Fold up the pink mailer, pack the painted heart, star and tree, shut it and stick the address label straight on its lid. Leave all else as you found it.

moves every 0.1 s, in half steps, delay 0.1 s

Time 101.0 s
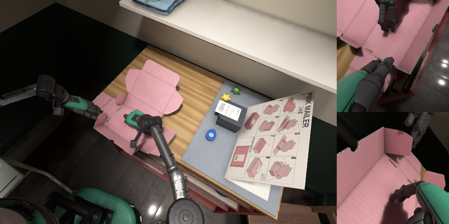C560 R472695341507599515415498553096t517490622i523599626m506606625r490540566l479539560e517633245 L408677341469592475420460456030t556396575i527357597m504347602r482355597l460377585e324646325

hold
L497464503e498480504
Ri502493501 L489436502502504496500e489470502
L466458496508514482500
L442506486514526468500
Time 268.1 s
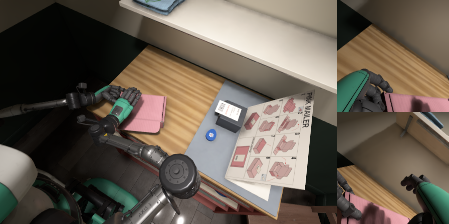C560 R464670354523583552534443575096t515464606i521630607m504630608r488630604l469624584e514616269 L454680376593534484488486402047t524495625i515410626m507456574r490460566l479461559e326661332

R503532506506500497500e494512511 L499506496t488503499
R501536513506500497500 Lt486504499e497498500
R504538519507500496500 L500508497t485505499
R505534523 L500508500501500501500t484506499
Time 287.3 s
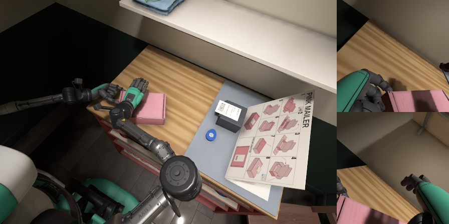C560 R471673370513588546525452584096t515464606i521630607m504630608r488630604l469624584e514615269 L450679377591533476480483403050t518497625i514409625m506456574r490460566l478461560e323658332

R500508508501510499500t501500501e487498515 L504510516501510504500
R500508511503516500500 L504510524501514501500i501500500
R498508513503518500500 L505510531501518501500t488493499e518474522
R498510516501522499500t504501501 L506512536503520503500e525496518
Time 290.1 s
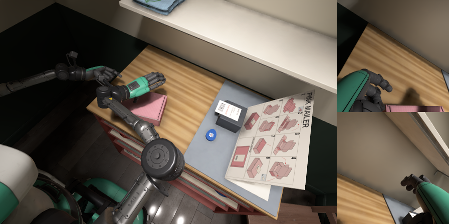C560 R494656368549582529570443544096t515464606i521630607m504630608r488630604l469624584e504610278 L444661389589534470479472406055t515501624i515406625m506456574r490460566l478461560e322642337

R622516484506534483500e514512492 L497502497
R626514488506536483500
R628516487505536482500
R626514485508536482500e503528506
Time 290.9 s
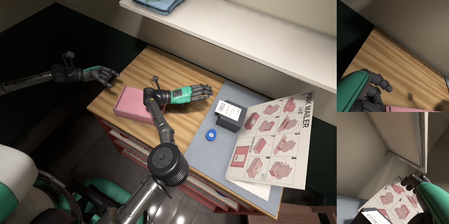C560 R547661361576565504565424504096t515464606i521630607m504630608r488630604l469624584e506620279 L444661389590534472481471406055t515501624i515406625m506456574r490460566l478461560e322641337

hold
R496498498
hold
R500500500
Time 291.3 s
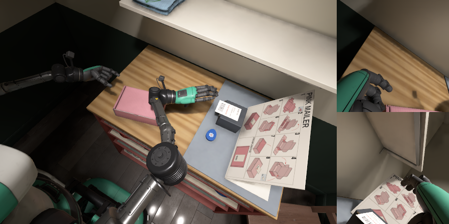C560 R548661361576565502565424502096t515464606i521630607m504630608r488630604l469624584e506621279 L444661388590534472481471406055t515501624i515406625m506456574r490460566l478461560e322641337

Ri500499501m500499500
Rt500505505i498494506m499481506r499492505l500499501
Rt501512511i496485513m500442501r499457510l501480516
Rt500519514i495483513m501422478r501420488l506439517
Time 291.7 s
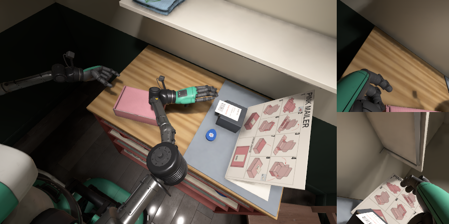C560 R548661361576565503565424502096t515468611i519625613m504607615r487617611l470620590e506621279 L444662389590534472481471406055t515501624i515406625m506456574r490460566l478461560e322641337

Rt499518512i496481511m502437462r502424465l509420488
Rt501513507m502470468r501455456l507439460
Rt501507503m501492485r501486473l504474459
Rt501503501m501498494l500497481
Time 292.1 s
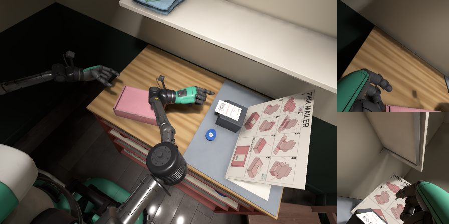C560 R548661361576565503565424502074t516487623i515606624m506545578r489541572l478539566e506621279 L444662389590534472481471406055t515501624i515406625m506456574r490460566l478461560e322641337

Rt499501500m500499496l501500494
R504502499t499506502i500495502r500500496l501500497
R510508499t500511502i500489502l501500498
R516512499t500515501i500489501
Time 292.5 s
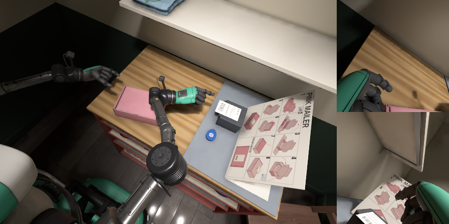C560 R549662361576565502565424502065t515492624i515600625m506544574r490540568l479539560e506622279 L444662389590534472481471406055t515501624i515406625m506456574r490460566l478461560e322641337

R516512499501498499500i500488500
R516510499t500507500i500490500r500500499
R516512499i500488500
R516512499t500501498i500488500
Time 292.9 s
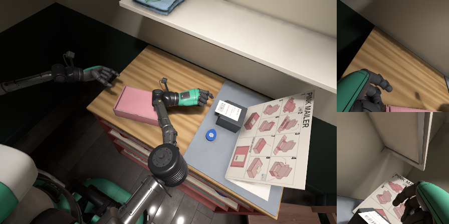C560 R552665361577564504564423503046t515504625i515585626m506544574r490540567l479539560e506624279 L444662389590534472481471406055t515501624i515406625m506456574r490460566l478461560e322641337

R516512499t500507499i500489500
R517512498t500510500i500489500
R517512498t500511500i500495500
R516512499t500511500i500495500
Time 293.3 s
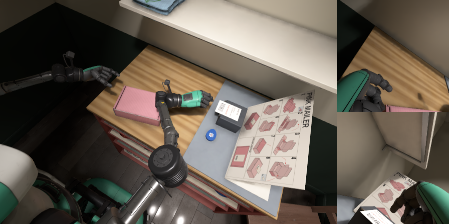C560 R556667361577564503564423503030t515513625i515573626m506543574r490540566l479539560e507626279 L444662389590534472481471406055t515501624i515406625m506456574r490460566l478461560e322641337

R516512499t500510500
R516512499t500500499i500496500
R516512499t500505499i500491498m500500499r500501498l500500499
R516510499t500503500i499500500m500500501r500501500l500500499
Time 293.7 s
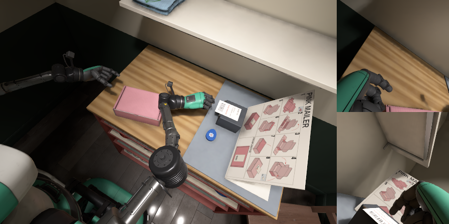C560 R559670361577564504564423503021t515520624i516568625m506543574r490540566l479539560e507628279 L444662389590534472481471406055t515501624i515406625m506456574r490460566l478461560e322641337

R514512498t500505500i500496499m500500499r500500499
R514512498t500500501i500504501m500500501r500500501l500500501
R517512498499500499500t500501500
R513508499
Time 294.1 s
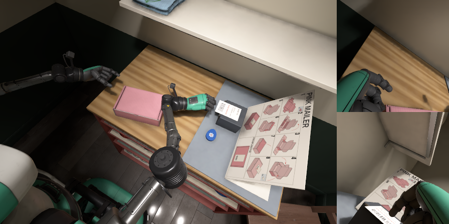C560 R563673361577564503564423503018t515523624i516569625m506543574r490540566l479539560e507630279 L444662389590534472481471406055t515501624i515406625m506456574r490460566l478461560e322641337

Rt500501500
R500500500
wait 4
R499498499
hold
hold
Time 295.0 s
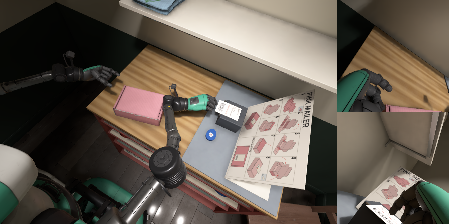C560 R563673361577564503564423503018t515524624i516569626m506543574r490541566l478539560e507630279 L444662389590534472481471406055t515501624i515406625m506456574r490460566l478461560e322641337

hold
R511506506502500496500
R524514511502500493500
R529516511500500492500
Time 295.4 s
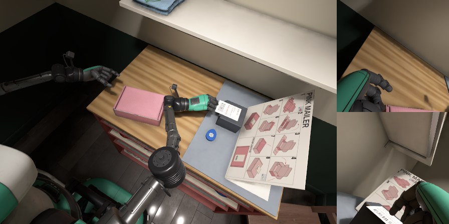C560 R566675362579562504562421503018t515524624i516569626m506543574r490541566l478539560e505633280 L444662388590534472481471406055t515501624i515406625m506456574r490460566l478461560e322641337

R530508505500500492500
R528504504500500494500
R527502499500500494500e491526503
R516502499e497518500
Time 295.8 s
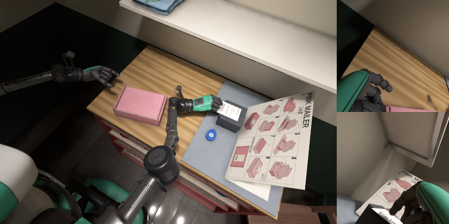C560 R572676363582558503558418503018t515524624i516570626m506543574r490541566l478539560e502638282 L444661389590534472481471406055t515501624i515406625m506456574r490460566l478461560e322641337

R507502499
hold
L500498500
Rt500503500i500497500
Rt500505500i500494500
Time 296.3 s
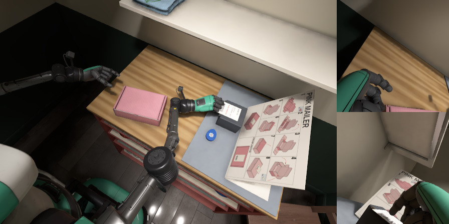C560 R573676363582557504557418503018t515524624i516569626m506543574r490541566l478539560e502639282 L444662389590534472481471406055t515501624i515406625m506456574r490460566l478461560e322642337

hold
Rt500505500i500494500
Rt499504500i500494500
Rt499504500i500494500
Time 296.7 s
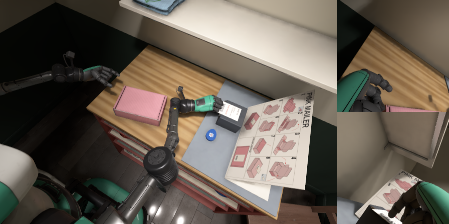C560 R573676363582557504557418503009t516530624i516563626m506543574r490541566l478539560e502639282 L444662389590534472481471406055t515501624i515406625m506456574r490460566l478461560e322642337

Rt500504500i501493500
Rt500505500i501493500
Rt500505500i500498499
Rt500505500
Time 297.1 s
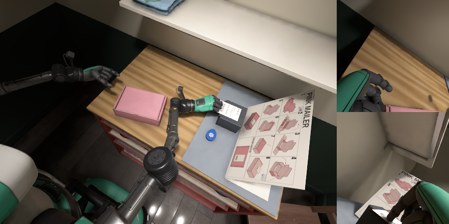C560 R573676363582557504557418503000t515535625i516557627m506543574r490541566l478539560e502639282 L444662389590534472481471406055t515501624i515406625m506456574r490460566l478461560e322642337

Rt500505500i500500499
Rt500505500
hold
Rt500505498i501493498m500500499r500500499l500500499
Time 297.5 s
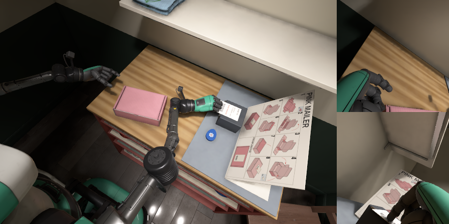C560 R573676363582557504557418503000t515539625i516558626m506543575r490541566l478539560e502639282 L444662389590534472481471406055t515501624i515406625m506456574r490460566l478461560e322642337

Rt501509496i502487496m500500497r500500497l501500497
R501498499t502513495i503484494 L501498499504502502500t500498500i500503500
R501486499t501512495m500500497r500500497 L506496495520516503500t500492500i500509500
R501474499m500500497r500500497l501500497 L513492488537530507500t500489500i500512500
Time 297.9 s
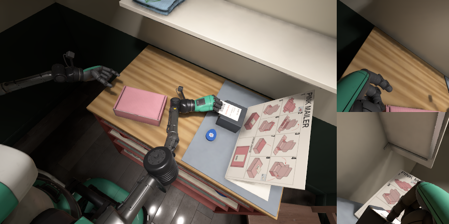C560 R573675363582557504557418503000t516542624i517556626m506543572r490540564l479539557e502638281 L444661388589535471480474406054t515500625i515407625m506456574r490460566l478461560e322642337

R503468500t500509496m500500497 L516490485546538508500t500489500i500512500
R503464500500500497500m500500497r500500497 L516490485549538509500t500489500i500512500
R504460496502500493500m500500497r500500497l500500498 L515490483551538507500t500490500i500512500
R507460493502500487500 L515492483551538507500t500490500i500512500
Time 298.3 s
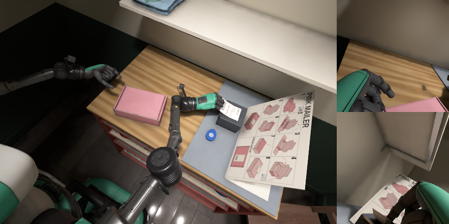C560 R574669362583556504556417503000t516543623i517553625m506544568r490540560l479539555e505634280 L447660385577552463455503411032t515487625i515423625m506456574r490460566l478461560e325644339

R516458491501500483500t501509497m500500497r500501497l500501498 L516492482549538509500t500491500i500512500
R519456491499500479500 L518490481549538509500t500491500i500512500
R519454488501500475500m500500497l500501499 L518490481548538507500t500490500i500505500
R517456489502500476500 L515490481548538507500t500489500i500506500
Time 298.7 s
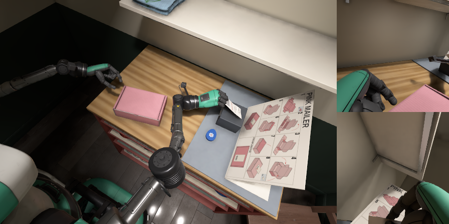C560 R577659361590544504544410502000t515543623i517553625m506544565r490541558l479540552e507632279 L450659381564569466432529432014t515476625i515437626m506456574r490460566l478461560e330646341

R512472492502500484500m500501498r499501499l500501499 L515490481551538507500t500498499i500504499e525500512
L516492479551540507500t501494498i502511497m500500498r500500498l501500498e526496514
R500498500 L516492479549538509500t500496500i500501500m500500501r499500500l501500500
Rr500501499l500501499 L515492481549538509500t500495499i500503499m500501500
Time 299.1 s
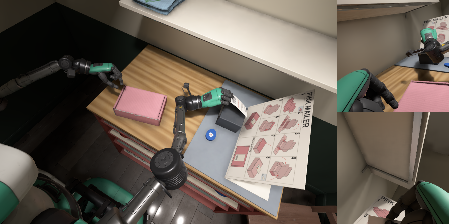C560 R579654359593536504536407501000t515543623i517553625m506545563r490542557l478541551e508632278 L453658377551583478416543468002t515468624i517445624m506456573r490460565l479461559e336646344

L515492478548538507500t501491498i501506498m500500498r500499498l500499498
L513494479545536507500t500500501i500497501m500500501r500500501l500500501
L507494487530522505500t500498500i500501500m499500500r501500500l501500500
Lt499503501i499494502m500500502r500500502l500500501
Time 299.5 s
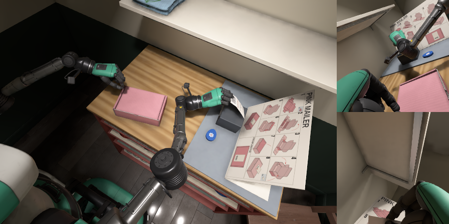C560 R579654360593536504536407501000t515543623i517553625m506545563r490542556l478542551e507632278 L456657374543590495410543506000t516463624i517446624m506457573r490460565l479461559e341645345

hold
hold
R466496502501484499500
R435494504501466499500
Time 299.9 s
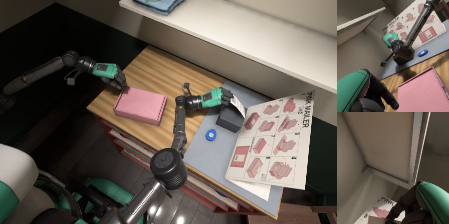C560 R578654360593536505536407502000t515543623i517553625m506545563r490542556l478542551e510630276 L455657374542591497410542508000t515464624i516442625m506456574r490459566l478461559e341645345

R418494500501458499500t502509496r500501500e553462439
R404494503503450497500e550480434 L500498497
R388492507503442497500
R382496509503438497500
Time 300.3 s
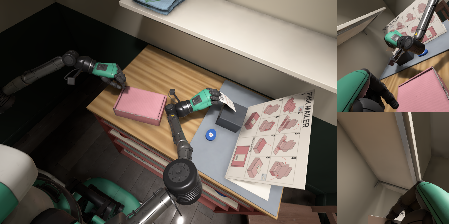C560 R559653362587534536532406512000t516543623i517553625m506545563r490543556l478542551e520624263 L456657374542591496410542507000t515464624i516442625m506456574r490459566l478461559e341645345

R382496509504436499500e531496446
R384494511504436499500
R392494508503440497500
R431494505503462497500
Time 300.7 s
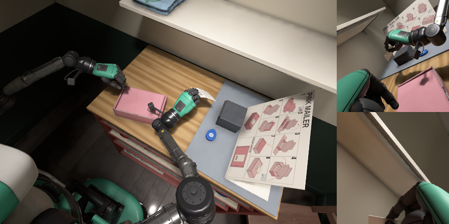C560 R533653365562533571523405523000t516543623i517553625m506545563r490543556l478542551e526623253 L456657374542591496410542507000t515464624i516442625m506456574r490459566l478461559e341645346

Rt503509497
R496500501
R499502501500498500500
R500500500
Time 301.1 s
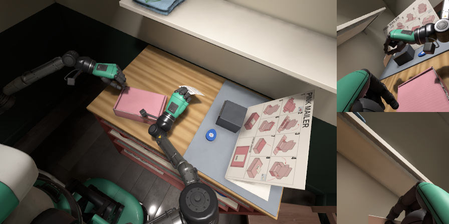C560 R527652366554531578520405525000t516543623i517553625m506545563r490543556l478542551e526623252 L456657374542591496410542507000t515464624i516442625m506456574r490459566l478461559e341645346

hold
R499498499
R490496501500494500500
R469492508500480500500
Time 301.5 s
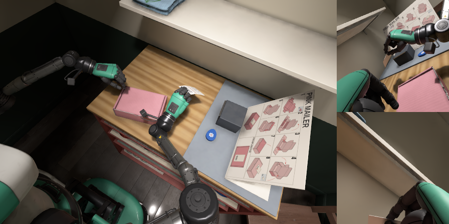C560 R527652366554531578519405525000t516543623i517553625m506545563r490543556l478542551e526623252 L456657374542591496410542507000t515464624i516442625m506456574r490459566l478461559e341645346

R439486508501462499500
R411486504503446497500e508490476
R395490497503438497500e508494476
R390498488503436497500e506500480
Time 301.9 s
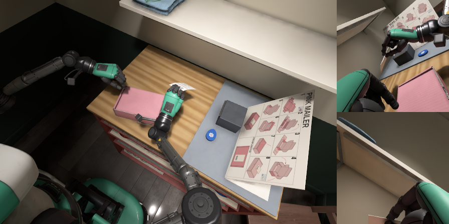C560 R511650368528530591510405528000t516543623i517553625m506545563r490543556l478542551e527621248 L456657374542591496410542507000t515464624i516442625m506456574r490459566l478461559e341645345

R395508478503438497500
R405514472503444497500
R422520469503454500500
R439518473503464500500
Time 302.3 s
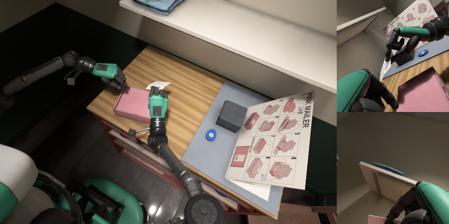C560 R489652363489528595497404528000t516543623i517553625m506545563r490543556l478542551e529623245 L456657374542591496410542507000t515464624i516442625m506456574r490459566l478461559e341645345

R458514482501476499500e503514494
R478508491500488500500e503510494
R493502496e500502500
Re500498500
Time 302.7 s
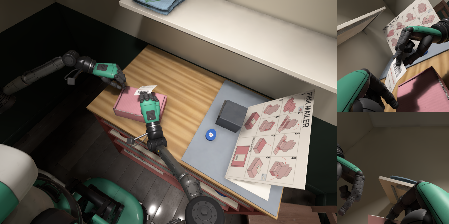C560 R480655360475528593493404527000t516543623i517553625m506545563r490543556l478542551e529625244 L456657374542591496410542507000t515464624i516442625m506456574r490459566l478461559e341645345

hold
hold
R499524496e503522494
R499548490e503548492
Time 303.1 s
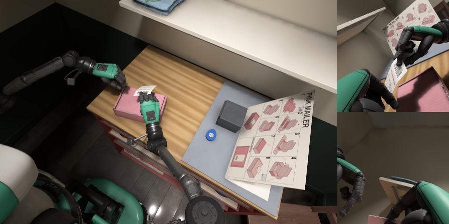C560 R480655359475528593493404527000t516543623i517553625m506545563r490543556l478542551e529626244 L456657374542591496410542507000t515464624i516442625m506456574r490459566l478461559e341645345

R500556489499500499500e502550490
R499548490494498497500
R497540491490498498500
R496534493486500497500
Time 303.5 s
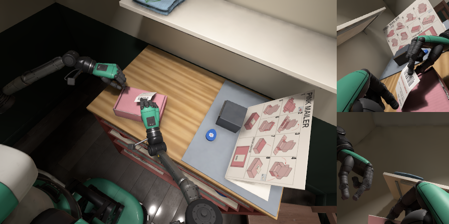C560 R480666357475531592492405529000t516543623i517553625m506545563r490543556l478542551e529633243 L456657374542591496410542507000t515464624i516442625m506456574r490459566l478461559e341645345

R496528496485500495500
R499524496482500495500t504509497
R499520496482500495500
R499516496482500495500e505504482
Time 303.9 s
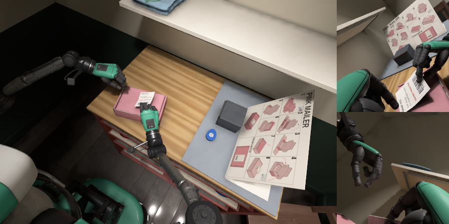C560 R480673356476542587489409541000t516543623i517553625m506545563r490543556l478542551e530633241 L456657374542591496410542507000t515464624i516442625m506456574r490459566l478461559e341645345

R499508499489500497500e503508486
R500502500496500498500
hold
R499500499
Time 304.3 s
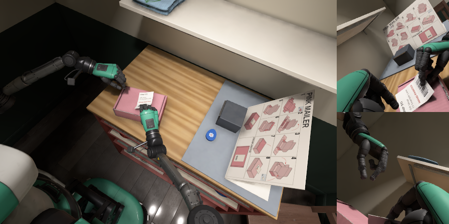C560 R479674356477548584487412547000t517543623i517553625m506545563r490543556l478542551e530634239 L456657374542591496410542507000t515464624i516442625m506456574r490459566l478461559e341645345

R499500499500502500500
R496502498500508500500
R492502497497514500500
R487502495497518500500
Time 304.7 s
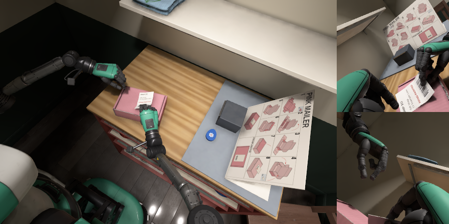C560 R479675355480549585489413547000t517543623i517553625m506545563r490543556l478542551e530634239 L456657374542591496410542507000t515464624i516442625m506456574r490459566l478461559e341645345

R489502497497518500500
R493502498499512499500
hold
hold
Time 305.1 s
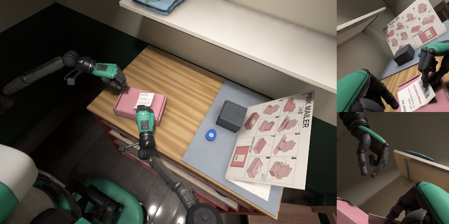C560 R477675355489550586493413550000t517543623i517553625m506545563r490543556l478542551e530635241 L456657374542591496410542507000t515464624i516442625m506456574r490459566l478461559e341645345

hold
R501500501500502500500 L534510495
R503500503 L565520491
R504500502500502500500 L582524488
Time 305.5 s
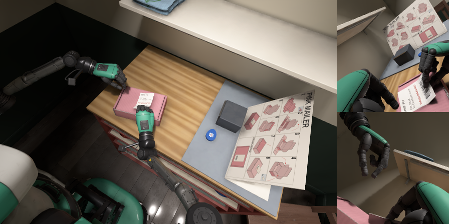C560 R477675355490550586494413550000t517543623i517553625m506545563r490543556l478542551e529635241 L460658373542591496410542507000t515464624i516442625m506456574r490459566l478461559e346646347

L582524488
L578524487e563504506
L570526489e558502503
L553530492
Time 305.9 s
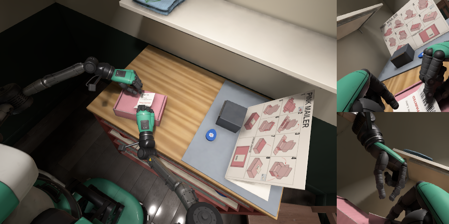C560 R478675355491550586494413550000t517543623i517553625m506545563r490543556l478542551e530635241 L477664371542591496410542507000t515464624i516442625m506456574r490459566l478461559e360648348

L533532494
L516532496
L506526497
L501526499
